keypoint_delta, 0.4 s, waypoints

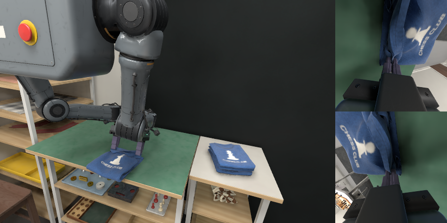R -125 529 792, -15 91 -39, 32 42 85, 4. L -273 530 841, -14 91 -39, -32 -41 -85, 6. Base. Camera 571, 2 33 94, 100 -7 0

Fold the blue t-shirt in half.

R488431469513518536511508530 L488433469511516529512509532 B500500500
